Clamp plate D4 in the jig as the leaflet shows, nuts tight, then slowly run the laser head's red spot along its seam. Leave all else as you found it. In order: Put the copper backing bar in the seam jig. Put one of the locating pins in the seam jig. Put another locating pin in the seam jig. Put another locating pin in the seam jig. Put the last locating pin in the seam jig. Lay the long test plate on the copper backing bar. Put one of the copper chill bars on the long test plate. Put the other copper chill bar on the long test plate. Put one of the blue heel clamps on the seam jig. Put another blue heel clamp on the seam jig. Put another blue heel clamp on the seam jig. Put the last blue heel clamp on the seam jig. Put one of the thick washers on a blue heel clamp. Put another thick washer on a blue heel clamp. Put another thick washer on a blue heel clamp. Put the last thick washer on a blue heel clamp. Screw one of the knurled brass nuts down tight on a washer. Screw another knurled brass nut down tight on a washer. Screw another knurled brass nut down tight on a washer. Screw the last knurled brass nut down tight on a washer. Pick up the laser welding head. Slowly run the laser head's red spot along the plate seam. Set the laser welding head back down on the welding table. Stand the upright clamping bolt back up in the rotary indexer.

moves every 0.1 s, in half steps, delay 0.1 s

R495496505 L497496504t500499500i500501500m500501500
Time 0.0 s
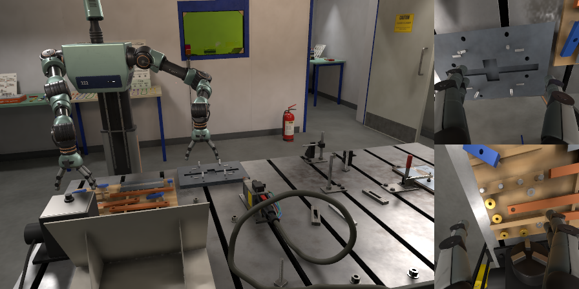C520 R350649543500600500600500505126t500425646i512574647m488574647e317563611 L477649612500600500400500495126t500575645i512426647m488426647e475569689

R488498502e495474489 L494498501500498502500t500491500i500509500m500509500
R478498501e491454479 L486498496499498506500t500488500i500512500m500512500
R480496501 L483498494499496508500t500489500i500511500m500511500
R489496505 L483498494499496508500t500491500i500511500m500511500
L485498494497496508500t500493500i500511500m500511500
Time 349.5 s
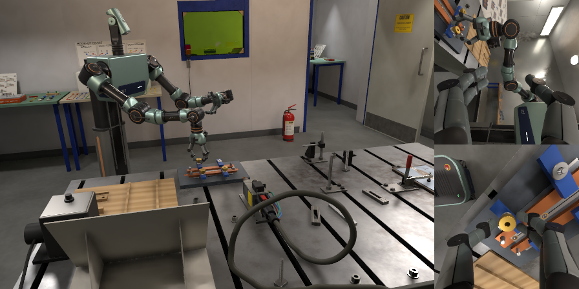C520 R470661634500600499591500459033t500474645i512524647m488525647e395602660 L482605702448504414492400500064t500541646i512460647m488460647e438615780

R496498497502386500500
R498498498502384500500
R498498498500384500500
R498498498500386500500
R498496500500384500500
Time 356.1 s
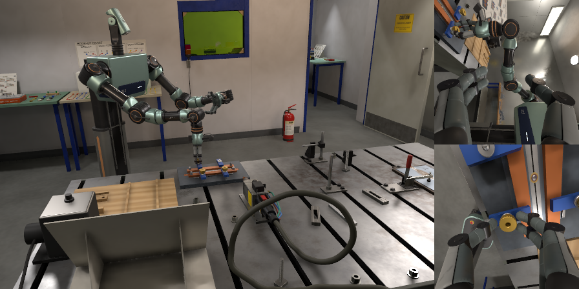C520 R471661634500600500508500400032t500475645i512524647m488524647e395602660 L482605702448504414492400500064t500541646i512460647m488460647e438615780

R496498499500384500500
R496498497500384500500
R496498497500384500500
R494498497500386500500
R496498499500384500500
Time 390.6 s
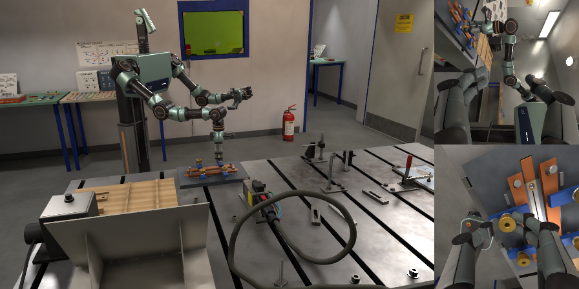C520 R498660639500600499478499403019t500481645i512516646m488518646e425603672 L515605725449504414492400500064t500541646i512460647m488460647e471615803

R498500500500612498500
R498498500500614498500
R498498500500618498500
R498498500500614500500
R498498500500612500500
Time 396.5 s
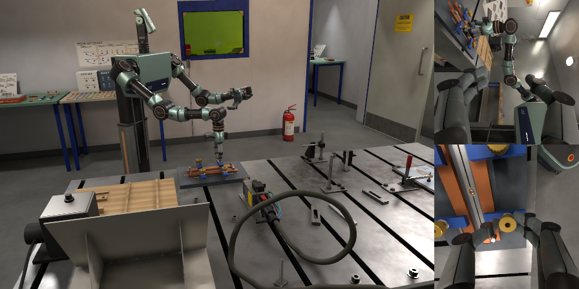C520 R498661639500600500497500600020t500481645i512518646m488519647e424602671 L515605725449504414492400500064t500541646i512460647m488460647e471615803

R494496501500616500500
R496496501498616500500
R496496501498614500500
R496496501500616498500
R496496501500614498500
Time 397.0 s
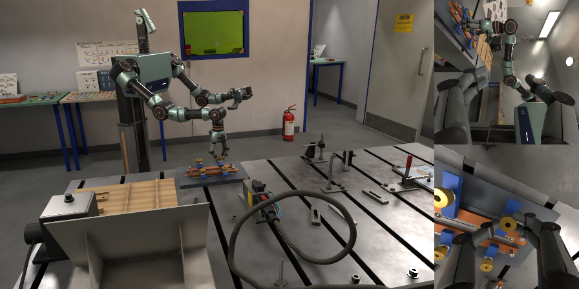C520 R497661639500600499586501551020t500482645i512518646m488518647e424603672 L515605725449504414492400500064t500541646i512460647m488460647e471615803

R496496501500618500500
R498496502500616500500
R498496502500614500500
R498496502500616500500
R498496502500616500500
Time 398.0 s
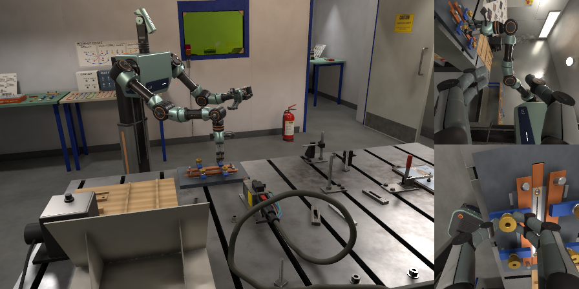C520 R498661639500600500510500400020t500481645i512518646m488518646e424603672 L515605725449504414492400500064t500541646i512460647m488460647e471615803

R498496500500614500500
R498496500500616500500
R498496500500614500500
R498496500498616498500
R496496497498618498500
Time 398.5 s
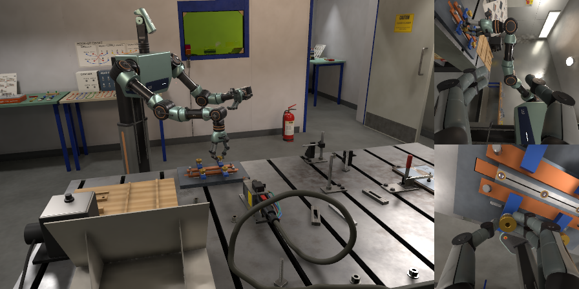C520 R498661639499600500412500452020t500481645i512518646m488518646e425602671 L515605725449504414492400500064t500541646i512460647m488460647e471615803

R496496499500598500500
R496496499500556500500
hold
hold
hold
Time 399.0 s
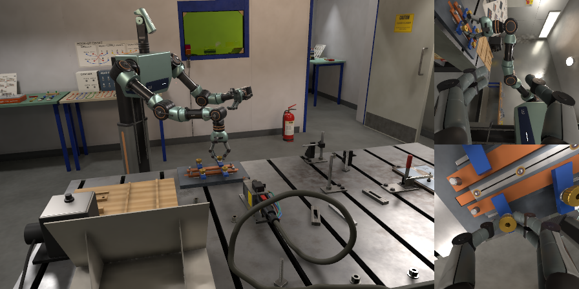C520 R498661639500600499402500517020t500481645i512518646m488518646e425602671 L515605725449504414492400500064t500541646i512460647m488460647e471615803

hold
hold
R496494501
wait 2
Rt500514494i500489496m500488496
R496494501500498500500t500502499i500498499m500498499
Rt500499500i500501500m500501500
R496496501500490500500t500498500i500503500m500503500
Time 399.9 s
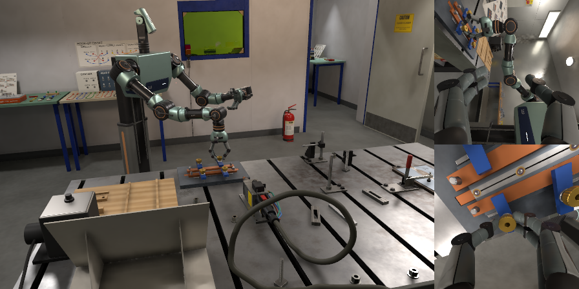C520 R498661639500600499401500516022t500480645i512518646m488519647e425602672 L515605725449504414492400500064t500541646i512460647m488460647e471615803

R496496501500450500500t500497500i500504500m500504500
R496498501500408500500i500504500m500504500
R496498503500390500500t500498500
R497498504502386500500
R496498501502384500500m500501500
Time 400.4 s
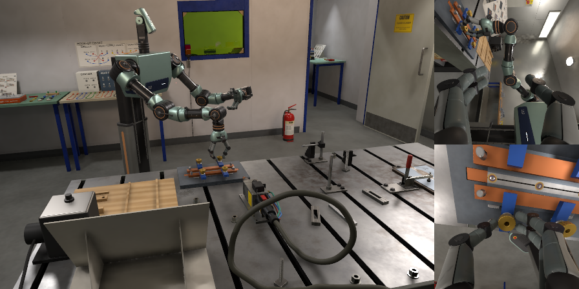C520 R498661639500600499408500462030t500476645i512523646m488523647e424603672 L515605725449504414492400500064t500541646i512460647m488460647e471615803

R496498501500386500500t500499500i500501500m500501500
R494498501500386500500
R496498501500384500500t500499500
R496498499500386500500
R496498501500382500500
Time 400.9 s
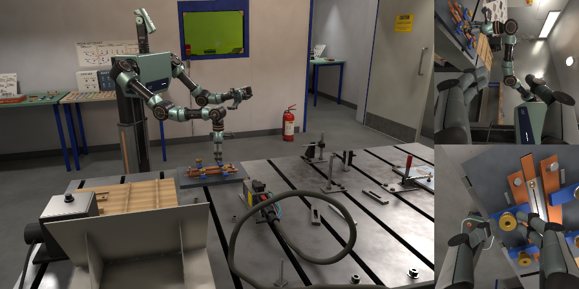C520 R498661640500600500488500401032t500475645i512524646m488524647e424603672 L515605725449504414492400500064t500541646i512460647m488460647e471615803

R494498499500384500500
R494498499500384500500
R494498499500386500500
R496498499500382500500
R496498497500384500500
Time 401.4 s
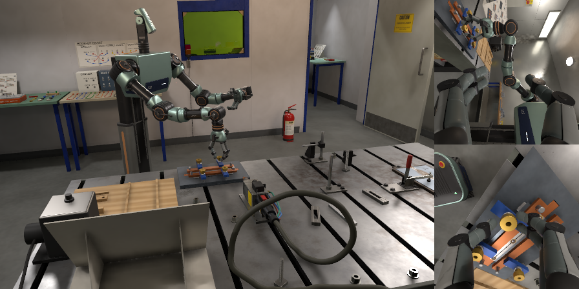C520 R497661639500600499581499441032t500475645i512524646m488524647e424604672 L515605725449504414492400500064t500541646i512460647m488460647e471615803

R496498497500386502500
R496498497500384502500
R498498500500384500500
R498498500500386500500
R498498500500384500500
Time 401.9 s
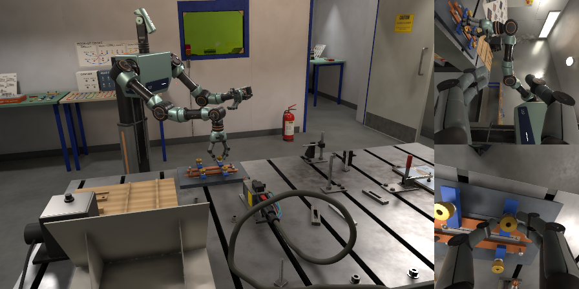C520 R497661639500600499591500542032t500475645i512524646m488524647e424604672 L515605725449504414492400500064t500541646i512460647m488460647e471615803

R498496498500386500500
R498496498500386500500
R500498500500384500500
R500498502500384500500
R500498502500386500500
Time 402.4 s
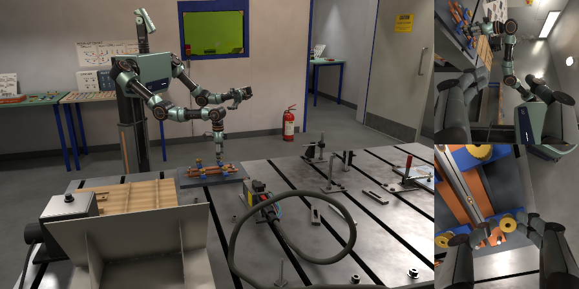C520 R497661639500600500496500600032t500475645i512524646m488524647e424603671 L515605725449504414492400500064t500541646i512460647m488460647e471615803

R500496500500386500500
R500496500500386500500
R498498502500420500500
R496498501500468500500
hold
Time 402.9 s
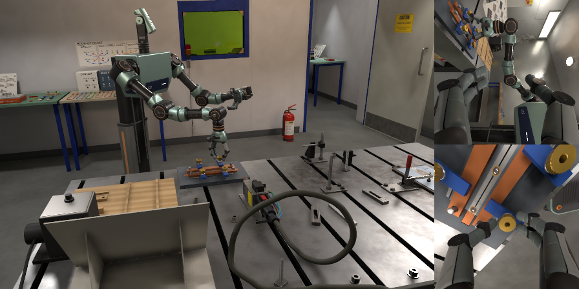C520 R498661639500600500421500562032t500475645i512524646m488524647e425602671 L515605725449504414492400500064t500541646i512460647m488460647e471615803

hold
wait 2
R498500500
hold
hold
R498498500t500502500i500498500m500497500
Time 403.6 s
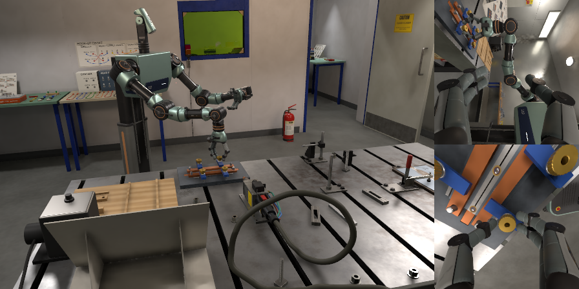C520 R498661639500600500421500562032t500475645i512524646m488524647e425602671 L515605725449504414492400500064t500541646i512460647m488460647e471615803

R500498500t500505500i500496500m500494500
R500498500498502500500
R498498500498510500500t500505500i500496500m500494500
R496498499500550500500t500505500i500499500m500499499
R496498499500592498500t500502500i500501500
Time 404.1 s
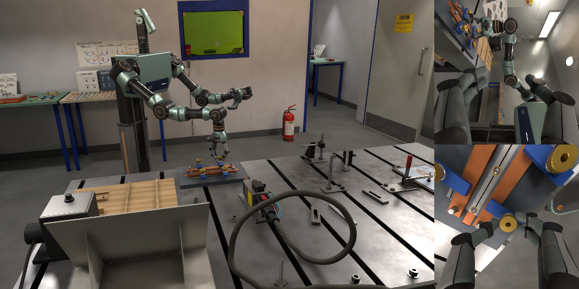C520 R498661639500600499426500567024t500480645i512521647m488521647e425602671 L515605725449504414492400500064t500541646i512460647m488460647e471615803

R496498499500612498500t500508497i500494498m500491497
R494498499500616500500t500516493i500486496m500483495
R494498499500614500500t500523488i500480492m500478492
R496498501500614500500t500522489i500481493
R496496501500616498500t500523489
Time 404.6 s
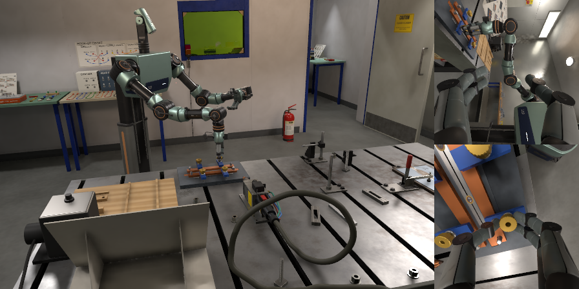C520 R498661638500600499518501598020t500482645i512519646m488519646e425602671 L515605725449504414492400500064t500541646i512460647m488460647e471615803

R496496501500616498500
R496496501500618500500m500481493
R496496501500614500500
R497496504500614500500
R497496504500614500500
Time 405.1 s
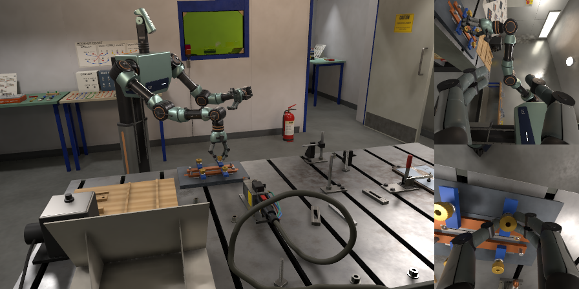C520 R497661639500600500591500541020t500482645i512519646m488518646e424603671 L515605725449504414492400500064t500541646i512460647m488460647e471615803

R498496502500614500500
R500496502498616498500
R500496502498618498500
R500496502500616498500
R500496502500616500500
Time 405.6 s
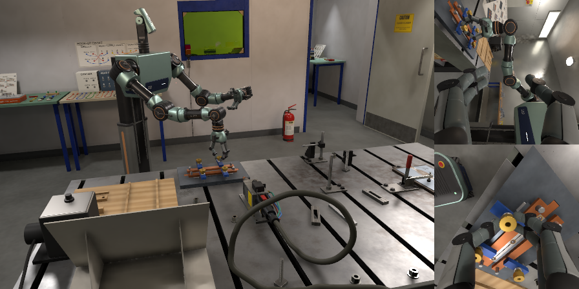C520 R497661639500600499574500433020t500482645i512519646m488518646e424603672 L515605725449504414492400500064t500541646i512460647m488460647e471615803

R500496500500614500500
R502496500500614498500
R500496500500614498500
R500496498500618500500
R500496498500616500500
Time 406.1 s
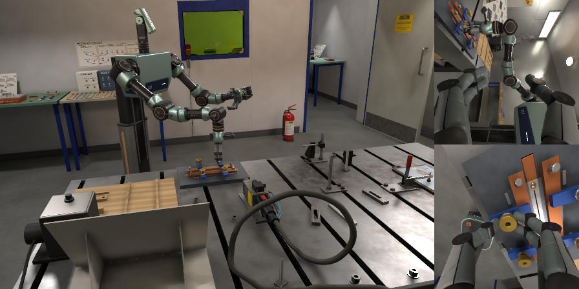C520 R498661640500600500478500402020t500482645i512519646m488518646e424603672 L515605725449504414492400500064t500541646i512460647m488460647e471615803

R500496498498616500500
R500496498498616498500
R499496496498616498500
R499496496500614498500
R499498496500612500500
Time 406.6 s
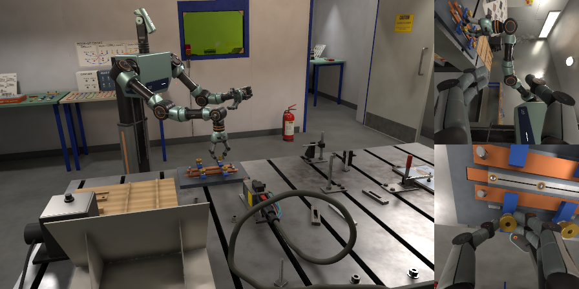C520 R498661639500600500404500473020t500482645i512519646m488519647e425602672 L515605725449504414492400500064t500541646i512460647m488460647e471615803

R496496497500576500500
R496496497
R496498497500506500500
hold
Rt500519491i500484494m500483494
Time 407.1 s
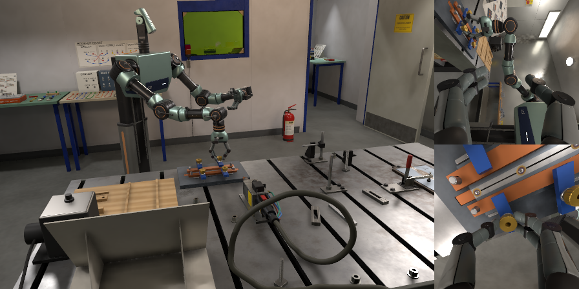C520 R498661639500600500401500517020t500482645i512519646m488519647e425602671 L515605725449504414492400500064t500541646i512460647m488460647e471615803

Rt500508497i500493498m500493498
Rt500499500i500501500m500501500
R496496499498496500500t500498500i500502500m500502500
R496498499498492500500t500497500i500503500m500503500
R498498500500460500500t500497500i500503500m500503500
R496498501502416500500i500503500
R496498503502392500500i500501500
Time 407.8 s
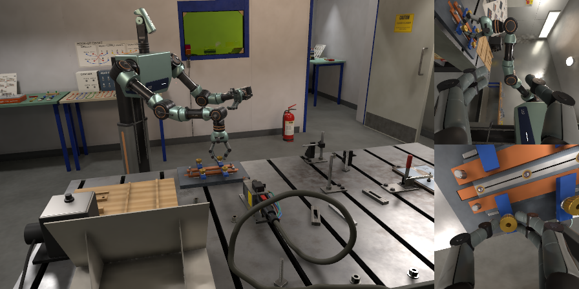C520 R499661639500600499400500495028t500478645i512523646m488523647e425602671 L515605725449504414492400500064t500541646i512460647m488460647e471615803

R496500503500386500500t500499500m500501500
R496498503500384500500t500498500
R496498503500384500500i500501500
R496498501500384500500t500498500
R496498501500382500500
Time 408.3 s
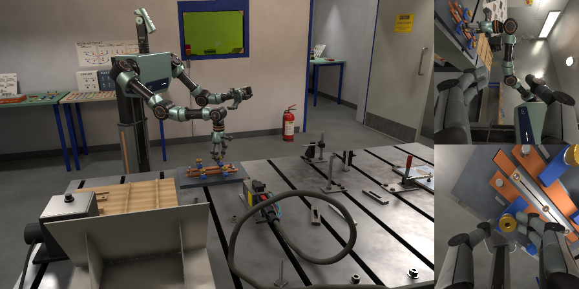C520 R498661639500600499454499411031t500476645i512524646m488524647e425602672 L515605725449504414492400500064t500541646i512460647m488460647e471615803

R496496501500384500500
R494498501500386500500
R494498499500386500500
R496498497500384500500
R496498497500386500500
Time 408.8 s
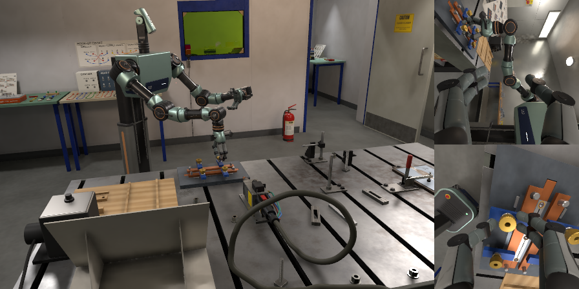C520 R498661639500600499556499417033t500475645i512524646m488524647e424603672 L515605725449504414492400500064t500541646i512460647m488460647e471615803

R496498499500386502500
R496498499500386502500
R496496499500384500500
R496498497502386500500
R496498497500386500500
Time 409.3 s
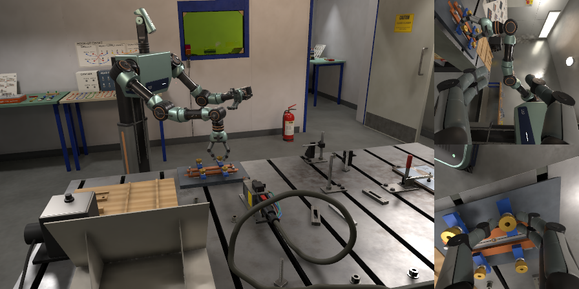C520 R497661639500600499600500507033t500475645i512524646m488524647e424603672 L515605725449504414492400500064t500541646i512460647m488460647e471615803

R498498498500384500500
R498498500500384500500
R500496500500384500500
R498498500500386500500
R498498500500386500500
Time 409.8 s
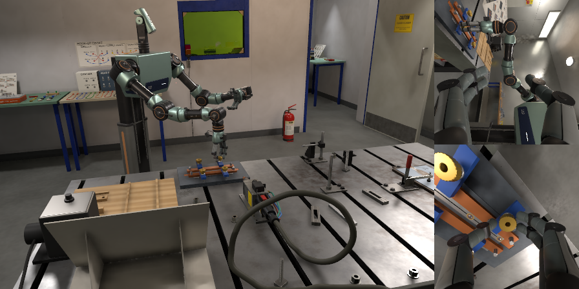C520 R498661638500600500541500591033t500475645i512524646m488524647e424603671 L515605725449504414492400500064t500541646i512460647m488460647e471615803

R500498500500386500500
R500496500500386500500
R500496502500386500500
R498498502500384500500
R498498502498414500500
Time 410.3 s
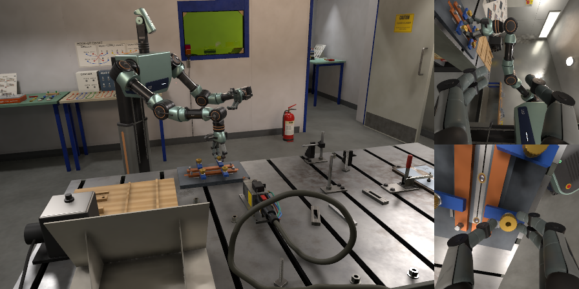C520 R498661638500600500450500587033t500475645i512524646m488524647e425602671 L515605725449504414492400500064t500541646i512460647m488460647e471615803

R496498499498460500500
R496498501500490500500
hold
Rm500498499
R498498500t500504500i500495500m500494499
R498498500500502500500
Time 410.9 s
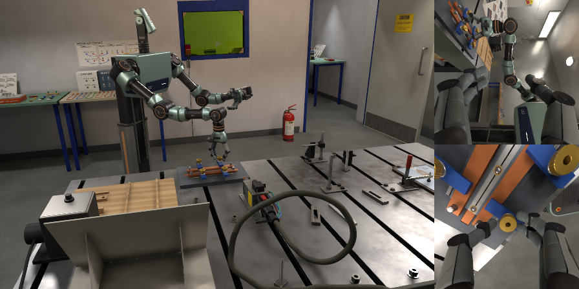C520 R498661639500600500421500561032t500475645i512524646m488523647e425602671 L515605725449504414492400500064t500541646i512460647m488460647e471615803

Rm500495500
R498498502502504500500t500504500i500495500m500501500
R498498500500532500500t500504500i500501500m500501500
R496498499500576500500i500501500
R496498499500606500500t500504498i500495498m500493498
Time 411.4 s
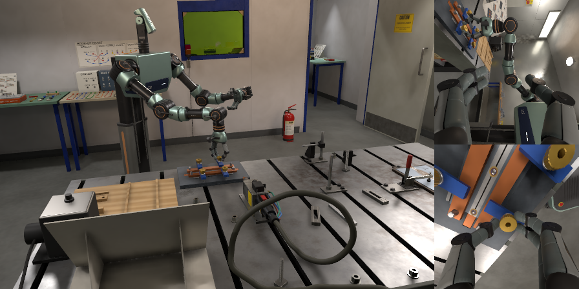C520 R498661639499600500427500568024t500480645i512520647m488522647e425601671 L515605725449504414492400500064t500541646i512460647m488460647e471615803

R494498501500614500500t500513495i500486496m500486496
R494498501500616500500t500521490i500479492m500480493
R494498501500616500500t500519491i500482493m500483494
R496496499500614500500t500522490i500482493m500483494
R496496501498616500500t500519491i500485494m500486494
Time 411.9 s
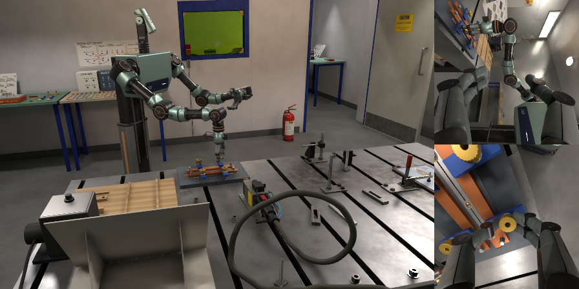C520 R498661639500600501531500595020t500481645i512518646m488518646e425602671 L515605725449504414492400500064t500541646i512460647m488460647e471615803

R496496501498614500500t500521490i500483493m500484494
R496496501500614500500
R496496501500618500500t500517493i500486495m500487496
R498496502500614500500m500487495
R497496504500616500500t500520491i500483494m500485494
